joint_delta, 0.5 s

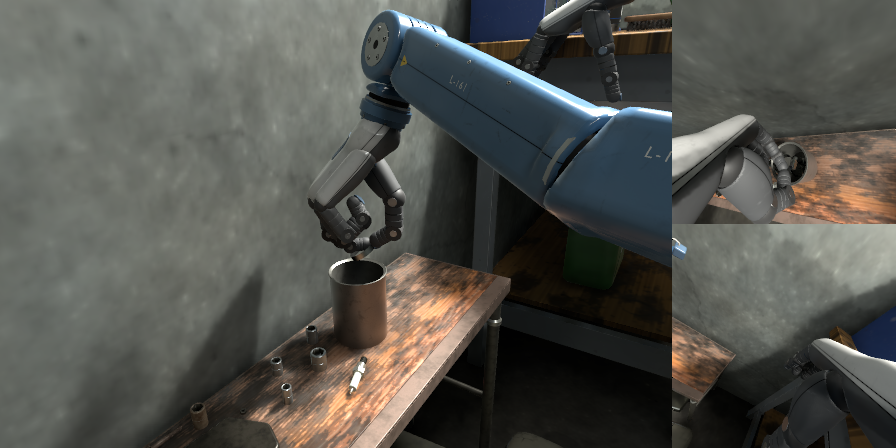R joints 78 55 -90 121 -136 73 -106, 693 -214 807, 0 0 -100, 100 0 0, 136, tips 21 -15 175, 30 148 177, 6 149 178, -18 150 173, -40 147 146. L joints 35 20 -30 84 16 -97 59, 794 234 629, -24 -17 -96, -77 -56 29, 0, tips 24 -57 154, 27 -75 156, 9 -64 89, -14 -61 79, -31 -59 72. Torso joints 256. Camera 419 692 909, 65 -66 -37, -73 -68 -7

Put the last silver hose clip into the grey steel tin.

R499500500500499499500500 L494500493484497523504500t501497498i501504498m500500501r499500500l501500500
